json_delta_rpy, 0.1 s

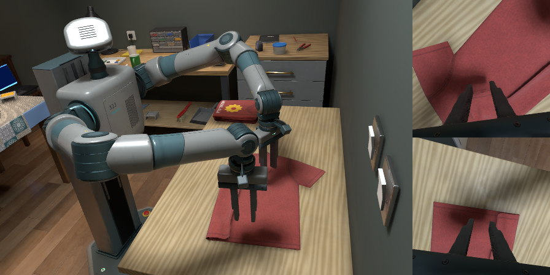R 689 -243 896, 0 0 -100, -98 -18 0, 36. L 690 35 871, 0 0 -100, -47 -88 0, 40. Base. Camera 916 -883 1572, -39 77 -51, 91 39 -10

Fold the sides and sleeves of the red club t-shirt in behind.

{"right": {"position": {"x": -0.8, "y": -0.2, "z": 0.6}}, "left": {"position": {"x": -0.9, "y": 0.0, "z": 0.7}}, "base": {"forward": 3.6, "left": 0.0, "turn_left": 0.0}}
